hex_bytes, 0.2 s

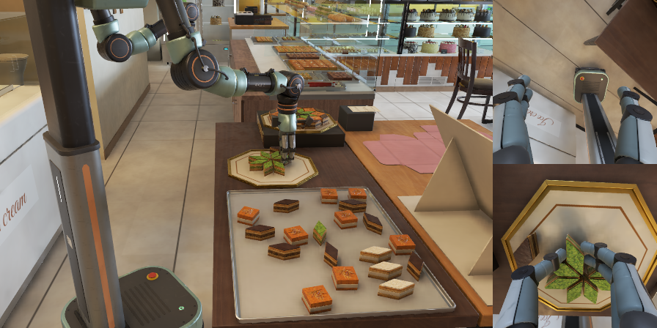R 127 513 1215, 0 100 0, 15 0 -99, 22, tips 0 -21 145, 12 16 145, -12 20 147. L -224 344 1655, 0 100 0, 63 0 -78, 126, tips 0 75 145, 12 -74 147, -12 -74 147. Base. Camera 546, 0 41 91, 100 -1 0

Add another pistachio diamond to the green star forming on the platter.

80080C750800800800C758007DA8008008327F7800833802800800800800800800000800800800800800800800800800800800800
